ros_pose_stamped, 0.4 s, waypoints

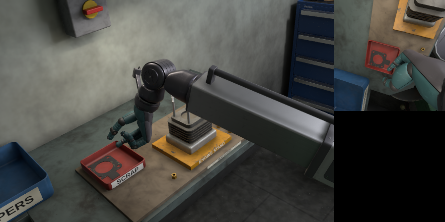R 752 458 141, 27 87 -42, 1 -44 -90, 7, tips 15 29 122, 15 66 123, 6 36 86, -9 31 78, -18 32 70. Base. Camera 30 644 658, 77 -37 -52, -49 -86 -11
pose: {position: {x: 0.7522, y: 0.4576, z: 0.1405}, orientation: {x: -0.841, y: 0.065, z: -0.117, w: 0.524}}
gripper: {position: 0.0070}
thumb: {thumb_x: 0.0150, thumb_y: 0.0290, thumb_z: 0.1217}
index: {index_x: 0.0152, index_y: 0.0658, index_z: 0.1227}
middle: {middle_x: 0.0062, middle_y: 0.0362, middle_z: 0.0862}
ring: {ring_x: -0.0091, ring_y: 0.0313, ring_z: 0.0784}
little: {little_x: -0.0184, little_y: 0.0322, little_z: 0.0704}
base: {forward: 0.0000, left: 0.0000, turn_left: 0.000}

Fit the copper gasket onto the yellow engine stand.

pose: {position: {x: 0.7529, y: 0.4576, z: 0.1426}, orientation: {x: -0.841, y: 0.065, z: -0.117, w: 0.524}}
gripper: {position: 0.0073}
thumb: {thumb_x: 0.0147, thumb_y: 0.0289, thumb_z: 0.1217}
index: {index_x: 0.0151, index_y: 0.0662, index_z: 0.1228}
middle: {middle_x: 0.0062, middle_y: 0.0363, middle_z: 0.0864}
ring: {ring_x: -0.0092, ring_y: 0.0312, ring_z: 0.0781}
little: {little_x: -0.0180, little_y: 0.0317, little_z: 0.0702}
